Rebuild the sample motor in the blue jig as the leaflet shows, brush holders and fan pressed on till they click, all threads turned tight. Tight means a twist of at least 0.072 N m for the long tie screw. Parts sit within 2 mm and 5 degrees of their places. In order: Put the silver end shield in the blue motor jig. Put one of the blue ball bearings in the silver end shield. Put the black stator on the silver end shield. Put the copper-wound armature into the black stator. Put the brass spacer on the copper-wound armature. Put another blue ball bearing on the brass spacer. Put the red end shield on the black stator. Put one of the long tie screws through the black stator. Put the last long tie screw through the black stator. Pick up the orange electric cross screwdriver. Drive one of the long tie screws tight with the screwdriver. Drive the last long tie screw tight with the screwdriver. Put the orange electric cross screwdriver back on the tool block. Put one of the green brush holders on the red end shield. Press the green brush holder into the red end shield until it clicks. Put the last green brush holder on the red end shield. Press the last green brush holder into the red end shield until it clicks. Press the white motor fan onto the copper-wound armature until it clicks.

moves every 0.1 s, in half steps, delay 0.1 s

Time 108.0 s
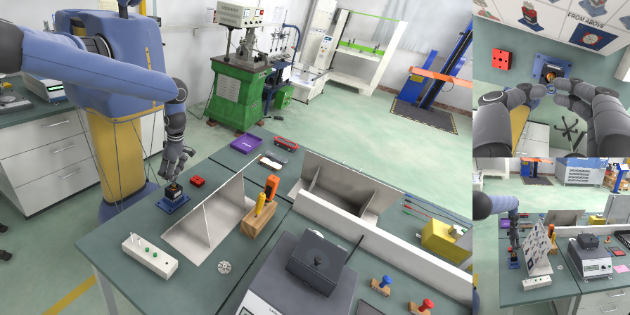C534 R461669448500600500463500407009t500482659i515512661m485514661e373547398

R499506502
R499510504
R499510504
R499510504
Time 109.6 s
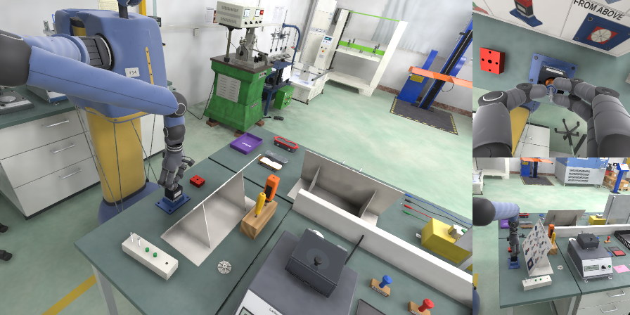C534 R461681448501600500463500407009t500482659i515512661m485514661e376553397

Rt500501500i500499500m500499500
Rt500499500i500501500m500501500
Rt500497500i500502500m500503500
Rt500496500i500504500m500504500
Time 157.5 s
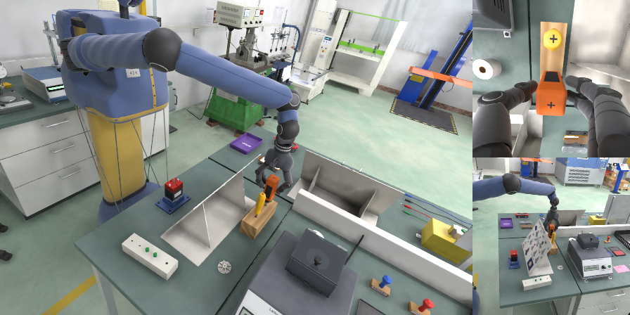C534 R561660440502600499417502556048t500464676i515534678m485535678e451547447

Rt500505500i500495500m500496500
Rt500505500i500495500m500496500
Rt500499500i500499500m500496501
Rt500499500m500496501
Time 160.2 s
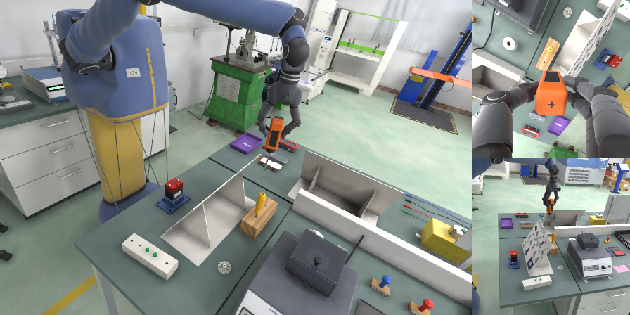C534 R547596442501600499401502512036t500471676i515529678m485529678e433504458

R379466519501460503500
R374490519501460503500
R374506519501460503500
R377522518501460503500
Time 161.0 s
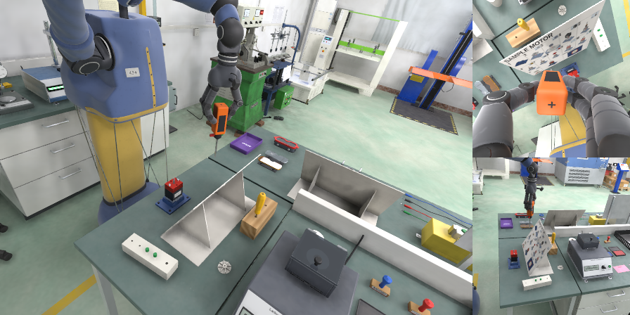C534 R494597449501600499413500451036t500471676i515529678m485529678e382488435

R396566518503460503500e431548432
R401576515501460503500e439560428
R410584512502462501500e450554440
R433584513501466503500e471560445
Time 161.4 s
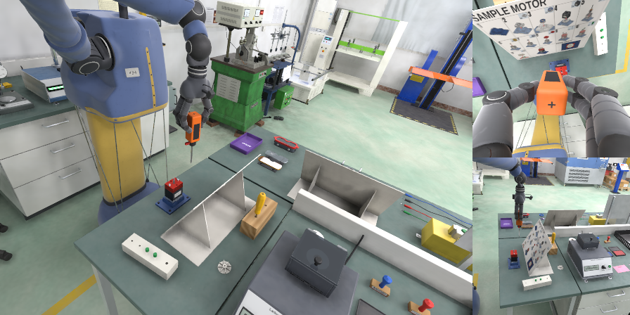C534 R473613451501600499431500428036t500471676i515529678m485529678e368498422

R456578513501470503500e490570445
R479562508501482503500
R492540504
R499516504500500500500
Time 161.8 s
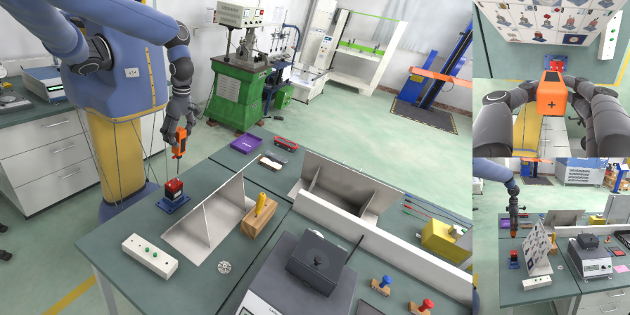C534 R465628452500600500444500417036t500471676i515529678m485529678e368507415

hold
hold
hold
hold
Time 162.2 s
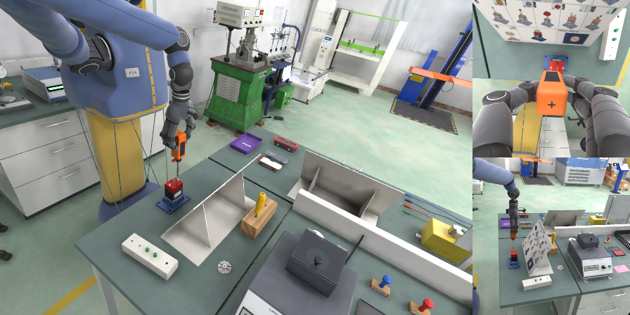C534 R465630452500600500444500417036t500471676i515529678m485529678e368508415

hold
R501494503
hold
hold
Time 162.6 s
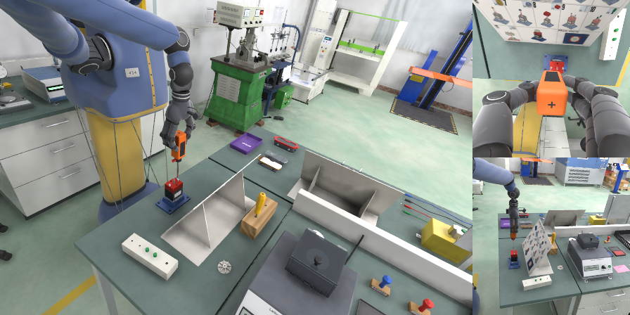C534 R465630452500600500444500417036t500471676i515529678m485529678e368508415

hold
R501496503
R502498501
R502500501
R501502503
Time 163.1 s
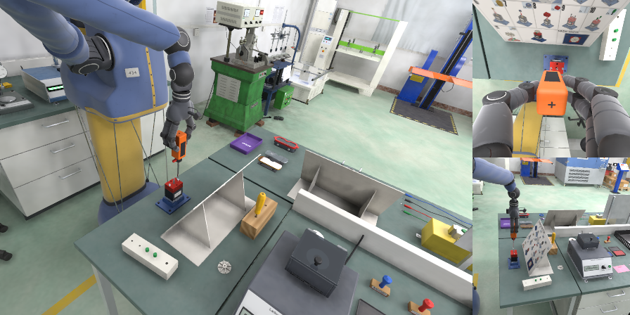C534 R465631452500600500444500417036t500471676i515529678m485529678e369509414

R499504502
R499506504
R499508504
R499508504
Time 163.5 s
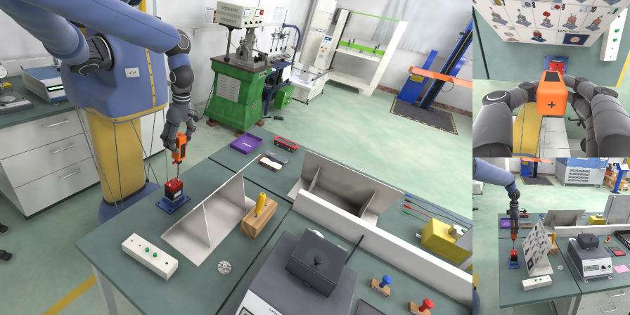C534 R465632452500600500444500417036t500471676i515529678m485529678e369509414

R499496504t500527490m500478492
hold
hold
hold
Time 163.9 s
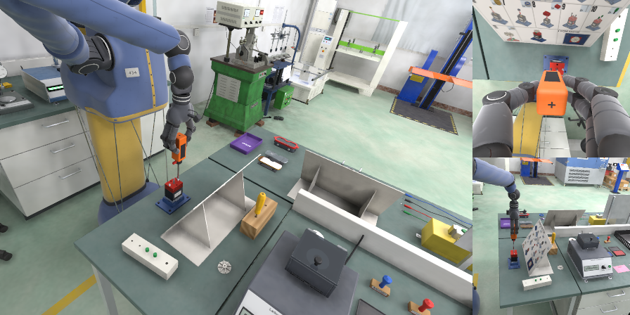C534 R465633452500600500444500417036t500471676i515529678m485529677e369510414

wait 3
R499498502
R501502503
R501504504
R499506504
hold
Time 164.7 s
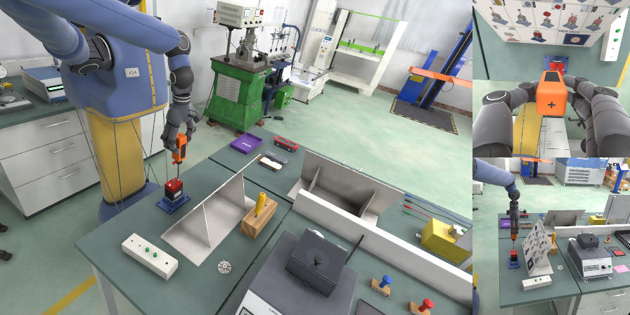C534 R465633452500600500444500417036t500471676i515529678m485529677e370510414

hold
hold
hold
R499506504
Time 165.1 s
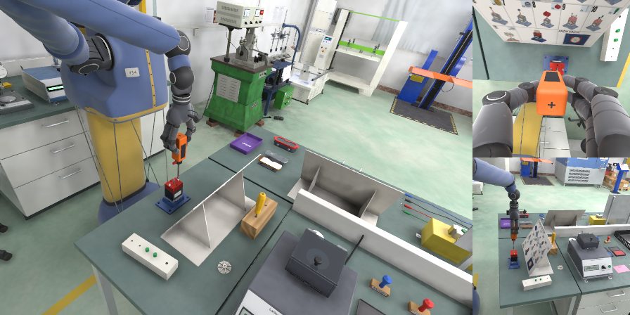C534 R465633452500600500444500417036t500471676i515529678m485529677e369510414

hold
hold
hold
hold
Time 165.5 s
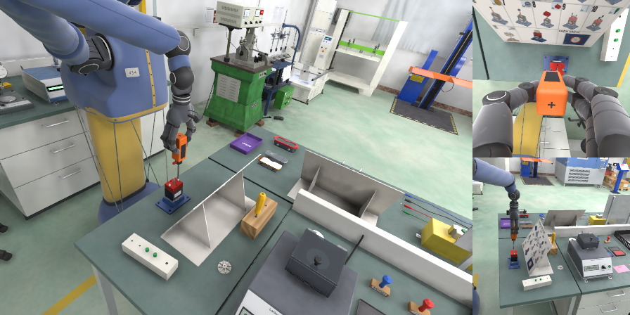C534 R465633452500600500444500417036t500471676i515529678m485529677e370510414

hold
R499506504
hold
hold
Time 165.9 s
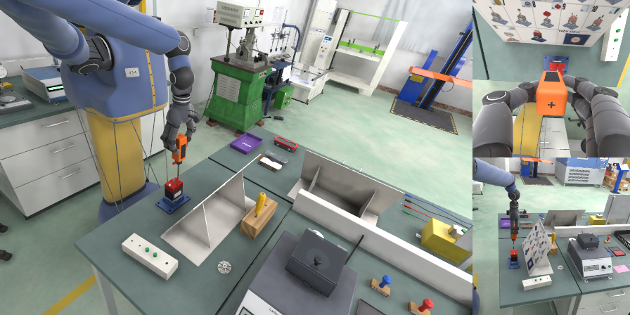C534 R465633452500600500444500417036t500471676i515529678m485529677e370510414

R497506501
hold
hold
R499506504
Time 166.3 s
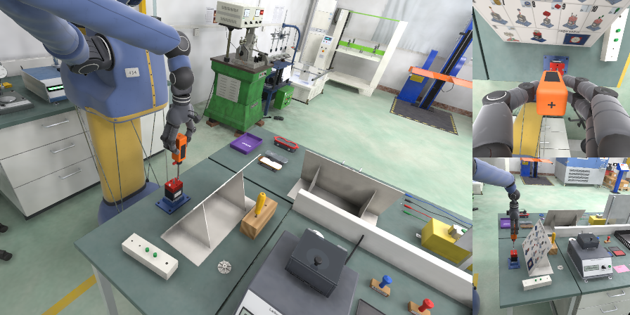C534 R465633452500600500444500417036t500471676i515529678m485529677e369511413

hold
hold
hold
hold
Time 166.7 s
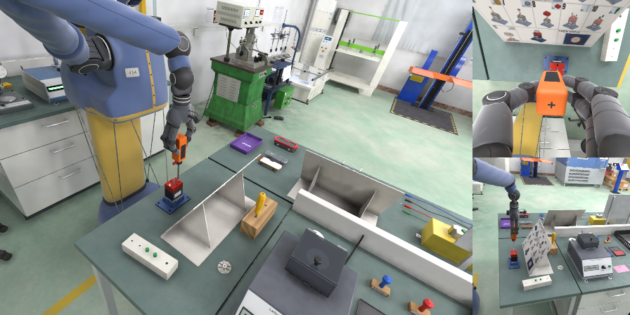C534 R465633452500600500444500417036t500471676i515529678m485529677e370511413

R499506504
hold
hold
hold
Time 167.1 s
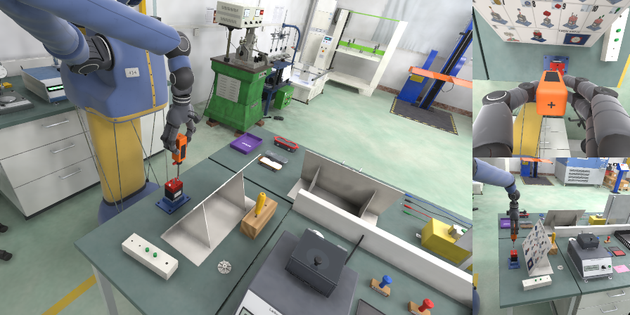C534 R465634452500600500444500417036t500471676i515529678m485529677e370511413

hold
R497506501
hold
R499506504
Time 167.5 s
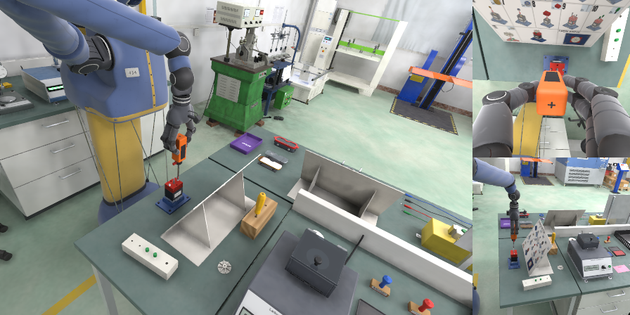C534 R465634452500600500444500417036t500471676i515529678m485529677e370511413

R499506504
hold
hold
hold
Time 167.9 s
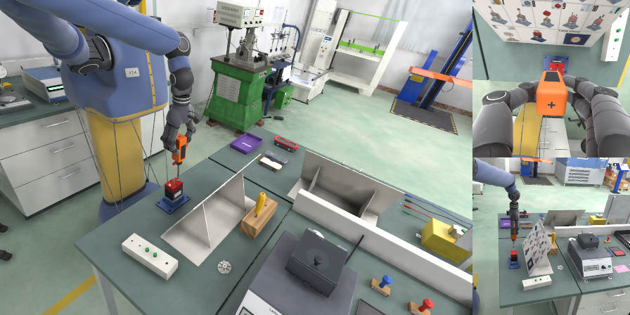C534 R465634452500600500444500417036t500471676i515529678m485529677e370511413

hold
hold
R499506504
hold
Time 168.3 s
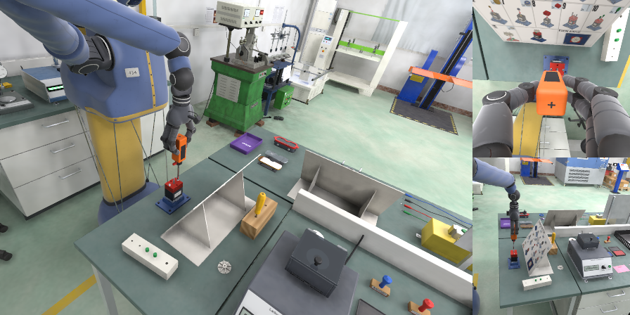C534 R465634452500600500444500417036t500471676i515529678m485529677e370511413

hold
hold
hold
hold
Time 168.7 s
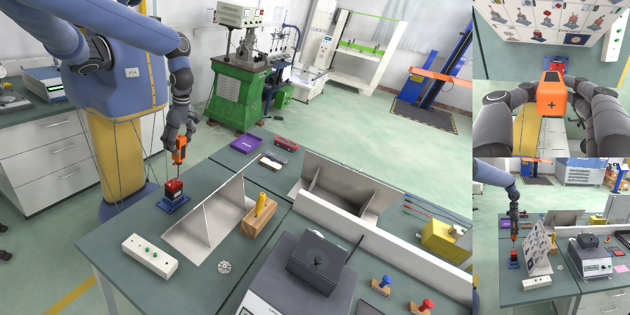C534 R465634452500600500445500417036t500471676i515529678m485530677e370511413

hold
hold
hold
hold
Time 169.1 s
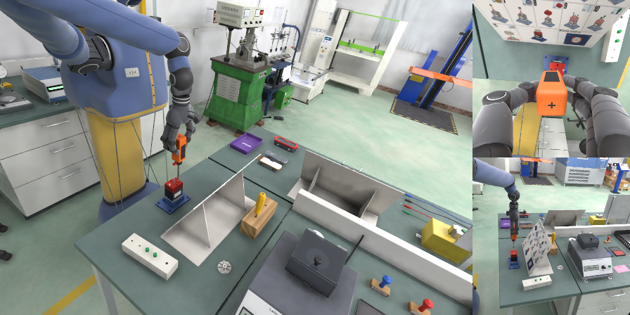C534 R465634452500600500446500416036t500471676i515528678m485530677e370511413

R499504502500500500500
R499502502500494500500
R499500502500494500500
R499496502499496502500
R499490504
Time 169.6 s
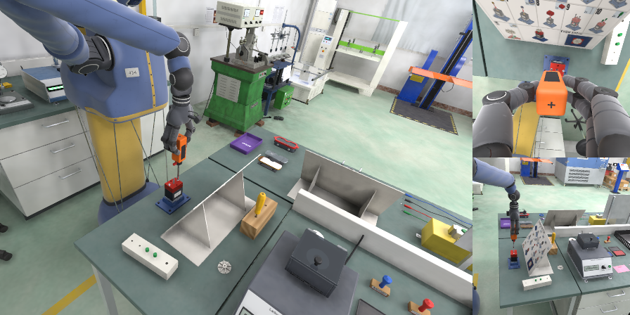C534 R465634452500600501450501414036t500471676i515529678m485529677e370511413

R499482504
R499470504498500499500
R497458501
R487434488498504499500
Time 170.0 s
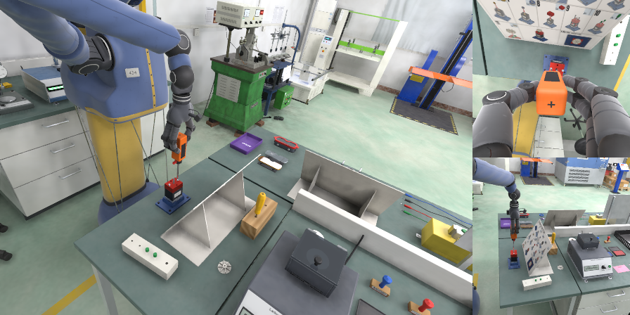C534 R465630452500600500450500413036t500471676i515529678m485529677e368509414

R476420469498510499500e445474508
R468468461500512500500e450498493
R468532461499510502500e470528476
R479558474499506502500e491538474
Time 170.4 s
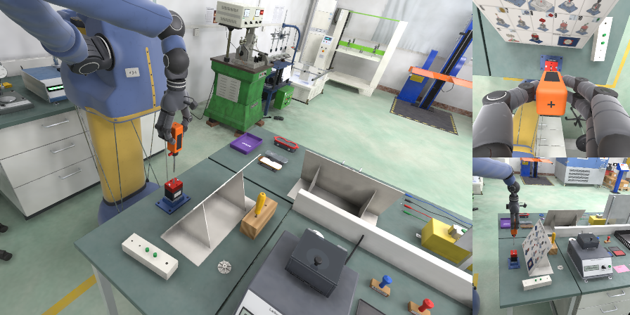C534 R460622445500600500445500417036t500471676i515529678m485529677e359508413

R494540492e500524485
R501516504e504512493
Re499506496
hold
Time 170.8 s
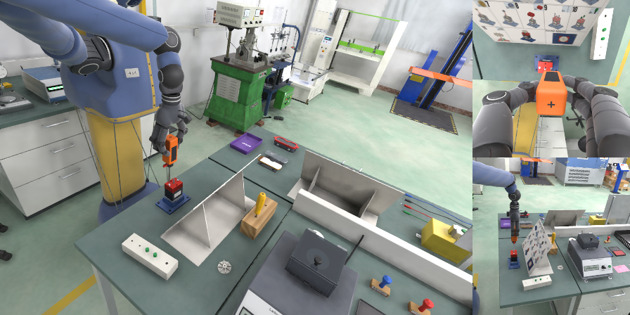C534 R459630442500600499443499418036t500471676i515529678m485529677e359511412

hold
hold
hold
R501496503
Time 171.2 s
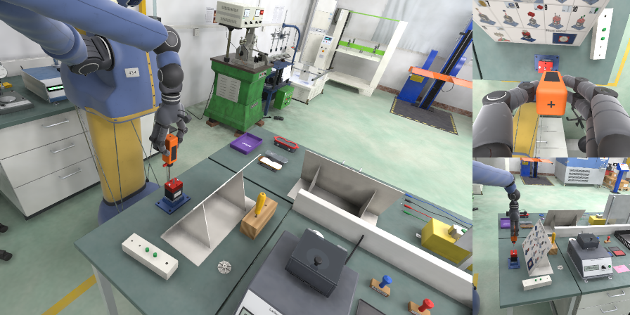C534 R458630442500600499443499418036t500471676i515529678m485529677e359511411

R501496503
R501498503
R501502504
R501504504
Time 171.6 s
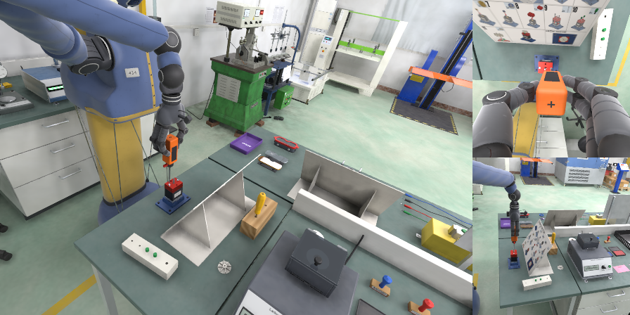C534 R459630442500600499443499418036t500471676i515529678m485529677e359511411

R499504504
R499504502
R499506504
R501506504
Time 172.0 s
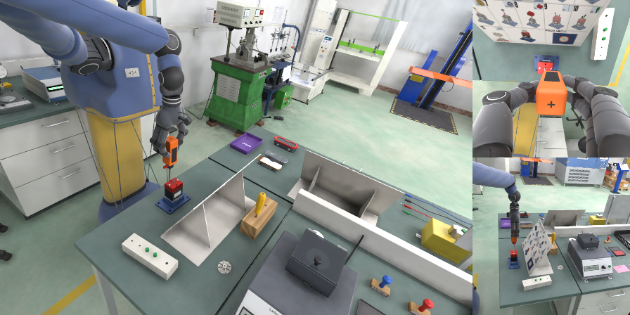C534 R459632442500600499443499418036t500471676i515529678m485529677e360512411

R501504504
R499496504
hold
R499496502
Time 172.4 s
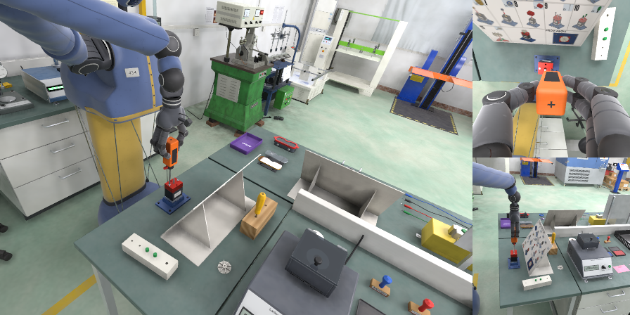C534 R459633442500600499443499418036t500471676i515529678m485529677e360513411

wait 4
R499500504
R499502504
R499504502
R499506502
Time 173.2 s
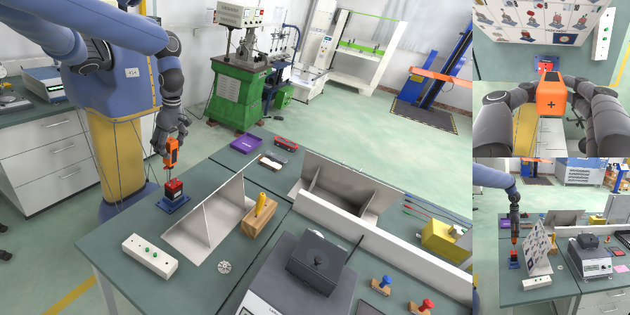C534 R459633442500600499443499418036t500471676i515529678m485529677e360513410

hold
hold
hold
R499506504
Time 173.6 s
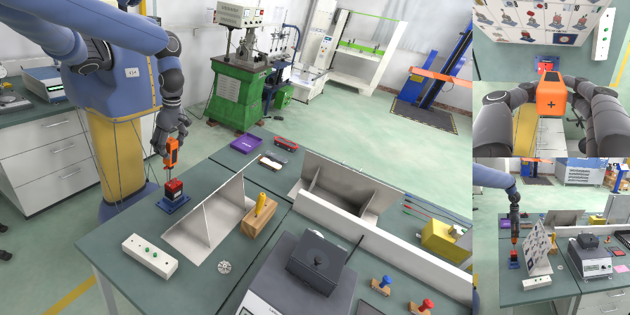C534 R459633442500600499443499418036t500471676i515529678m485529677e360513410

hold
hold
hold
hold
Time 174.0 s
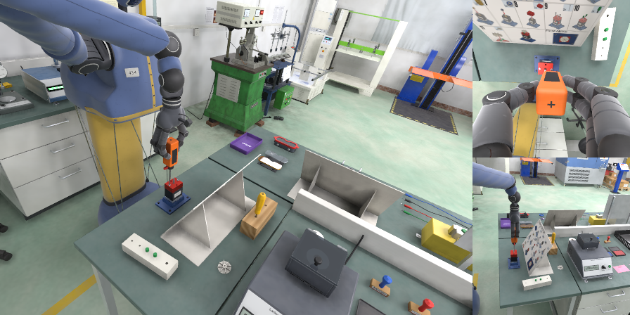C534 R459633442500600499443499418036t500471676i515529678m485529677e361513410

hold
R497506503
Rt500526490i500475491
hold
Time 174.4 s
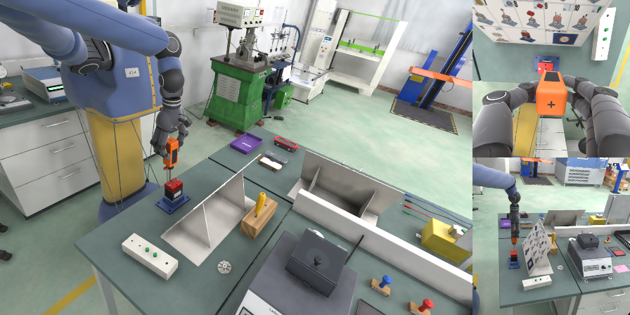C534 R459633442500600499443499418036t500471676i515529678m485529677e360513410

hold
hold
hold
R499506504
